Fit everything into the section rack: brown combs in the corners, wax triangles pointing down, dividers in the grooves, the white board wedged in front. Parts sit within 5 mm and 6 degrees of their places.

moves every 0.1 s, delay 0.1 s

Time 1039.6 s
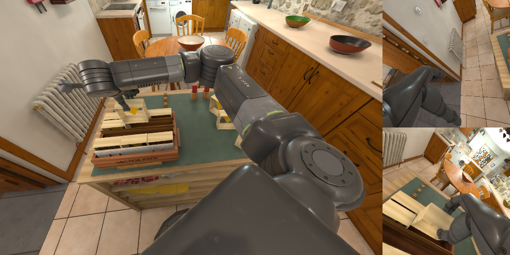C550 R436586356498599515487485598041t515518624i523574625m506574625r491541557l480538556e516546348 L343516257500600500562500421096t515512623i521394624m504394625r487393622l472396602e393499176 E462550

hold
R500506500500500499500
R500513500500499498500
R500515500500499498500
R501512501
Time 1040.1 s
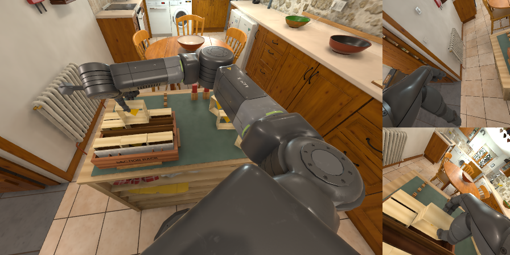C550 R436589356500599515486485598041t515518624i523574625m506574625r491541557l480538556e515548348 L343516257500600500562500421096t515512623i521394624m504394625r487393622l472396602e393499176 E462550

R502509501
R502508500
R502506498
R502504495
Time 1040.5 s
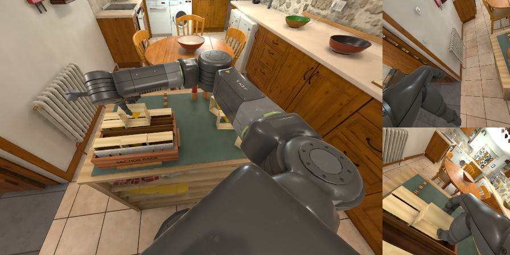C550 R436594356501599515486485598041t515518624i523574625m506574625r491541557l480538556e515550348 L343516257500600500562500421096t515512623i521394624m504394625r487393622l472396602e393499175 E462550

R502504496
R502504498
R501503500
hold
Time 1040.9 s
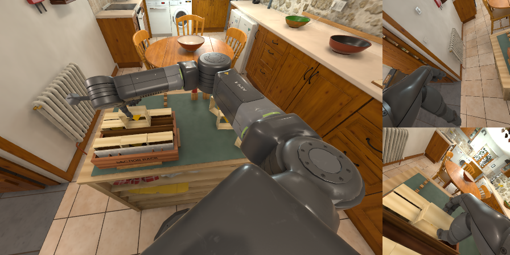C550 R436596355500599515486485598041t515518624i523574625m506574625r491541557l480538556e515551348 L343516257500600500562500421096t515512623i521394624m504394625r487393622l472396602e393499176 E462550

hold
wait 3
R503498500
hold
hold
